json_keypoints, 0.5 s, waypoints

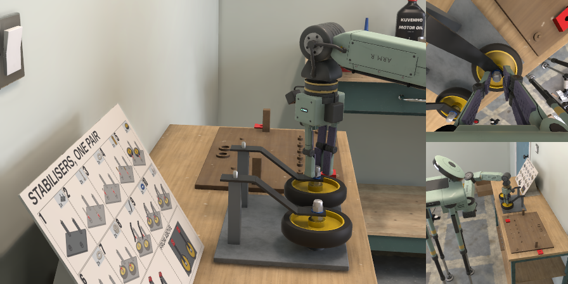R 600 129 105, 0 0 -100, -78 -63 0, 24. Base. Camera 785 1391 551, 2 -95 -30, -100 -2 0
{"arm": {"points": [600.4, 129.1, 225.3, 617.6, 142.8, 105.3, 583.2, 115.0, 105.3]}, "base": [0.0, 0.0, 0.000]}

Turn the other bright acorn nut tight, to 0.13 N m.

{"arm": {"points": [600.2, 128.7, 225.3, 596.3, 150.2, 105.2, 604.8, 106.8, 105.3]}, "base": [-0.2, 0.2, 0.000]}
